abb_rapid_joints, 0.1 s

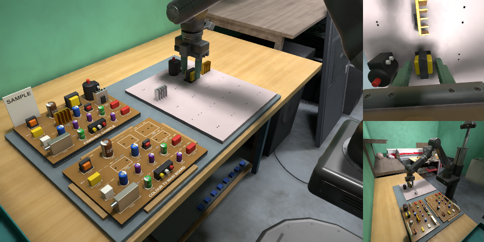R joints -2 56 68 0 56 93, 660 -43 815, 0 0 -100, -100 1 0, 46. Torso joints 417. Camera 112 680 1291, 50 -62 -60, -77 -64 1
MoveAbsJ [-2.1,55.5,68.4,0.0,56.2,92.9], vmax, fine, tool0;
g_MoveTo 46.1;
Set_torso [416.8];

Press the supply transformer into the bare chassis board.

MoveAbsJ [-2.1,55.6,68.4,0.1,56.2,92.9], vmax, fine, tool0;
g_MoveTo 6.1;
